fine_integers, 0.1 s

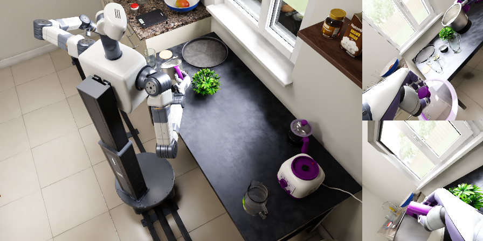R 424 -71 1047, 46 88 -4, 88 -46 8, 0, tips 15 39 122, 21 53 125, 5 45 120, -11 47 118, -28 48 108. L 440 508 1028, 12 -10 -99, -72 67 -16, 12, tips 16 -26 123, 24 -58 128, 3 -49 124, -12 -47 122, -28 -49 109. Base. Camera -626 -893 2359, 47 37 -80, 57 -82 -5
42390,-7062,104729,-15726,-10375,-15818,0,1507,3923,12197,2090,5346,12455,462,4503,12007,-1140,4668,11765,-2789,4790,10776,44033,50794,102808,-12264,28106,-2178,1212,1621,-2650,12269,2370,-5830,12756,342,-4894,12450,-1223,-4672,12153,-2781,-4877,10939,0,0,0

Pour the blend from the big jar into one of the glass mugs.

42225,-6933,104698,-15970,-10401,-15719,0,1902,7162,10648,1792,2469,10862,489,4312,11880,-1347,6056,12516,-2713,4673,10738,43918,50795,102893,-12259,28095,-2185,0,2113,-6347,10672,1781,-2630,11256,453,-4208,12053,-1225,-4743,12160,-2773,-4874,10939,-2,-2,0
